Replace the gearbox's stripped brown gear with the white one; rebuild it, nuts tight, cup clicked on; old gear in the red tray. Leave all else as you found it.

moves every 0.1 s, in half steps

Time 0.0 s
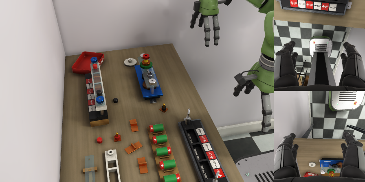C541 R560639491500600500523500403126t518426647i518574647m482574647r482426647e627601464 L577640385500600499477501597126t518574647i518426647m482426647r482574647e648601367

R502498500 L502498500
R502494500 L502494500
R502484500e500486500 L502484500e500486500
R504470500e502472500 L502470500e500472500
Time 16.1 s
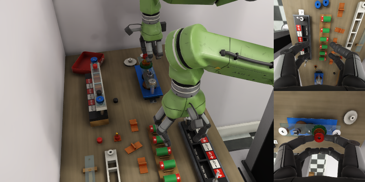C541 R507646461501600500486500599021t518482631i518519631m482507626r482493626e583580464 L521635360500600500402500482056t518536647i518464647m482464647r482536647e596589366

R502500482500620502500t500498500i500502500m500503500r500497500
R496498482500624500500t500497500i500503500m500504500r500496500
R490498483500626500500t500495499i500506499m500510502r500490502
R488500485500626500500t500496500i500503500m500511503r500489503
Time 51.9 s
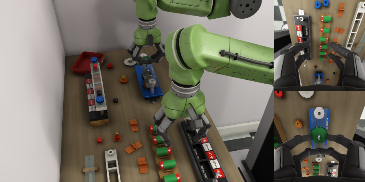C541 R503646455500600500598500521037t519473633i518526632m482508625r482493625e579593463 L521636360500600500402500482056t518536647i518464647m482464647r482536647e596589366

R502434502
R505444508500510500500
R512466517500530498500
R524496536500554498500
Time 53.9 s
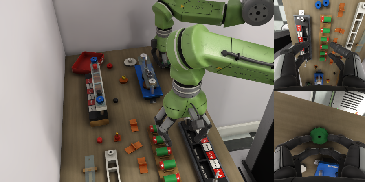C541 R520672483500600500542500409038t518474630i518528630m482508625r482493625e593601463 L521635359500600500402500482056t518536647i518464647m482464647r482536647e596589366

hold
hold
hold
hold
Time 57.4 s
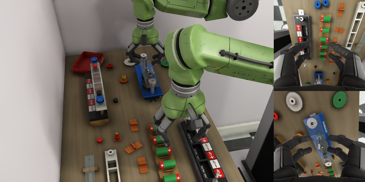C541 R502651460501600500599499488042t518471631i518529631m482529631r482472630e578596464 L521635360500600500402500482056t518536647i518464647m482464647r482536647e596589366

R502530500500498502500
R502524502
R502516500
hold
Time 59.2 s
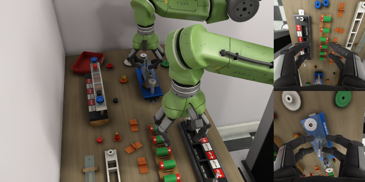C541 R502656460500600500599500488025t518482630i518523630m482515630r482476631e579597464 L521635360500600500402500482056t518536647i518464647m482464647r482536647e596589366

Rt500502500m500495500
Rt500503500m500495500
Rm500495500
Rm500496500
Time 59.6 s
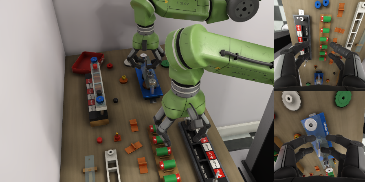C541 R502656460501600500599500488022t518485630i518523630m482509630r482476631e579597464 L521635360500600500402500482056t518536647i518464647m482464647r482536647e596589366

Rt500502500m500496500
Rm500496500
Rt500502500
Rt500502500
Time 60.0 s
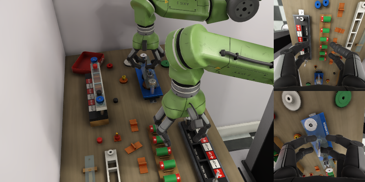C541 R502656460501600500599500488020t518487630i518523630m482504630r482476631e579597464 L521635360500600500402500482056t518536647i518464647m482464647r482536647e596589366

Rt500502501
Rt500502501
Rt500502501m500500501
Rt500502500
Rt500502500
Rt500502500
Rt500502500
Rt500502500
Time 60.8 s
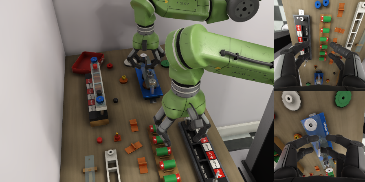C541 R502656460501600500599499488014t518493630i518523630m482504630r482476631e579597464 L521635360500600500402500482056t518536647i518464647m482464647r482536647e596589366

hold
Rt500502500
hold
Rt500502500
Rt500499500i500496499m500497499r500504499
Rt500501498i500492497m500493496r500508497
Rt500503496i500488495m500490493r500512495
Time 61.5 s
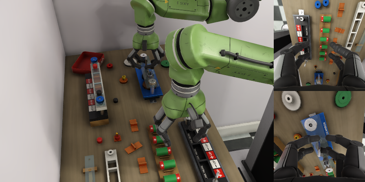C541 R502656460501600500599499488012t518495629i518523630m482501629r482476630e579597464 L521635360500600500402500482056t518536647i518464647m482464647r482536647e596589366

Rt500504497m500492495
R502490500
R502478500t500501500m500499500
R502480500t500501500i500492497m500501501r500510496
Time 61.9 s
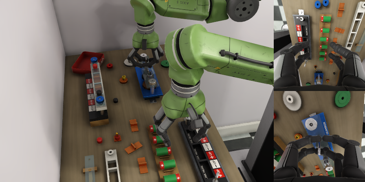C541 R502654460500600500599500488000t518498627i518513626m482495625r482482628e579597464 L521636360500600500402500482056t518536647i518464647m482464647r482536647e596589366

Rt500502500i500497500r500507498
Rt500496504i500503505m500508505r500499503
R502498500t500490503i500500504m500515504r500504502
R502492500t500484504i500505503m500519504r500498502
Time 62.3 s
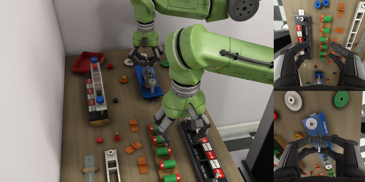C541 R502653460500600500599500488003t518495630i518514630m482502629r482484630e579597464 L521635360500600500402500482056t518536647i518464647m482464647r482536647e596589366

R500482500500502502500t500484501i500507501m500519502r500495501
R496456500500510502500
R488430499500520500500m500507500
R468428497500532500500
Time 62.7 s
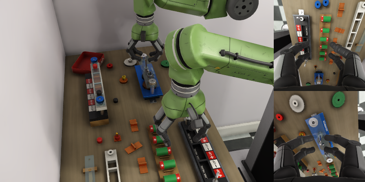C541 R501645460500600500598500481025t518479631i518520631m482520631r482480631e577595464 L521635360500600500402500482056t518536647i518464647m482464647r482536647e596589366

R449446495500542500500
R429488491500544500500
R416530488500546498500
R423572489500546500500
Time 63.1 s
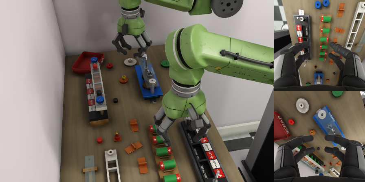C541 R487641458501600500588500452026t518479631i518521631m482521631r482479631e563592463 L521635360500600500402500482056t518536647i518464647m482464647r482536647e596589366

R435596494498544502500
R460602498498538502500
R478590500498532502500
R494564501500520504500
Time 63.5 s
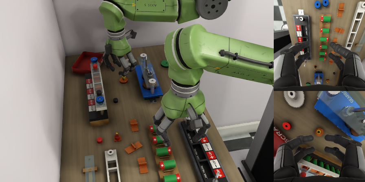C541 R477660457501600500572499430026t518479631i518521631m482521631r482479631e553593462 L521635360500600500402500482056t518536647i518464647m482464647r482536647e596589366

R500540500
R502518500
R502506500
R502500500
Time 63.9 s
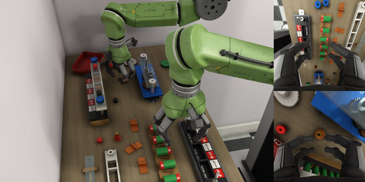C541 R477666457500600500569500428026t518479631i518521631m482521631r482479631e553594462 L521635360500600500402500482056t518536647i518464647m482464647r482536647e596589366

hold
hold
hold
hold
R502508500
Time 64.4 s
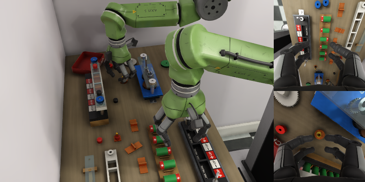C541 R477666457500600500569500428026t518479631i518521631m482521631r482479631e554594462 L521635360500600500402500482056t518536647i518464647m482464647r482536647e596589366

R502516500
R502524500
R502524500
R502516502
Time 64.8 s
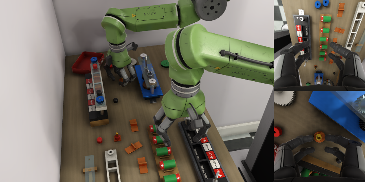C541 R477671457500600500569500428026t518479631i518521631m482521631r482479631e553594462 L521635360500600500402500482056t518536647i518464647m482464647r482536647e596589366

hold
hold
hold
Rt500506500i500495500m500495500r500505500
hold
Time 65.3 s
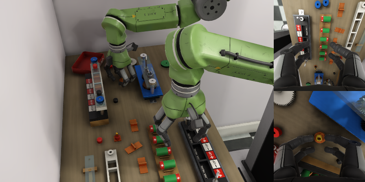C541 R477671457500600500569500428021t518482631i518519631m482519631r482481631e553594462 L521635360500600500402500482056t518536647i518464647m482464647r482536647e596589366

Ri500495500m500495500r500505500
Rt500503500i500495500m500495500r500506500
Rt500502500i500495500m500495500r500506500
Rt500503500i500495500m500495500r500506500
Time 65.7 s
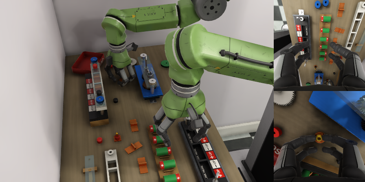C541 R477671457500600500569500428012t518486631i518513631m482513631r482488631e553594462 L521635360500600500402500482056t518536647i518464647m482464647r482536647e596589366

Rt500503500i500494500m500495500r500506500
Rt500498500i500500499m500495500r500506500
Rm500495500r500506500
Rm500495500
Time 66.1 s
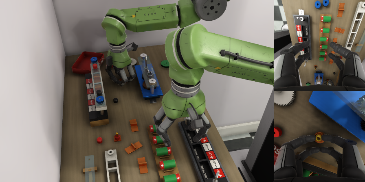C541 R477671457500600500569500428013t518484631i518513631m482508631r482494631e553594462 L521635360500600500402500482056t518536647i518464647m482464647r482536647e596589366

Rt500504498i500495498m500498498r500503498
Rt500508497i500490496m500493495r500507495
Rt500510495i500486493m500489492r500511491
Rr500511492
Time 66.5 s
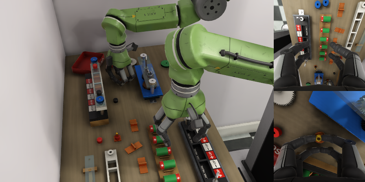C541 R477671457500600500569500428008t518487630i518511630m482507630r482495630e553594462 L521635360500600500402500482056t518536647i518464647m482464647r482536647e596589366

R502492500t500509495i500486492m500489493
R502478500i500486493r500511493
R504450500500504500500
R510418501500510500500
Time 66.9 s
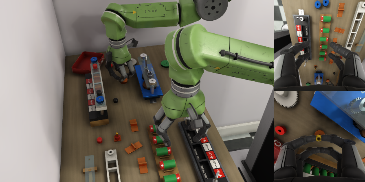C541 R477664457500600500568500426008t518487630i518511631m482506629r482496630e554594462 L521636360500600500402500482056t518536647i518464647m482464647r482536647e596589366

R528394503500518500500
R555382505500526498500
R581390506500532498500
R605410506500534498500
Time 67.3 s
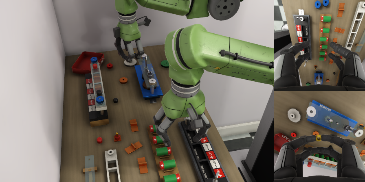C541 R489642458499600500553501415008t518487630i518511631m482506629r482496630e563595463 L521636360500600500402500482056t518536647i518464647m482464647r482536647e596589366

R623442506500532498500
R633476507500532496500
R629518507500534496500
R615560507500534496500
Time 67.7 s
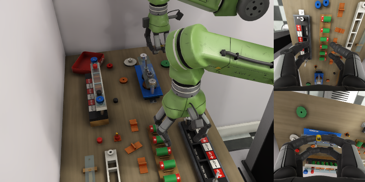C541 R515640460499600500532500405008t518487630i518511631m482506629r482496630e586597464 L521635360500600500402500482056t518536647i518464647m482464647r482536647e596589366

R585586506500530498500
R549592505500524498500
R520580502500516498500
R508562501
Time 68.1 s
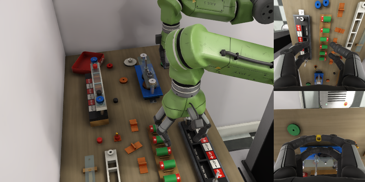C541 R524657461500600500517500401008t518487630i518511631m482506629r482496630e600600465 L521635360500600500402500482056t518536647i518464647m482464647r482536647e596589366

R504550500
R502544500
R502544500
R502544502
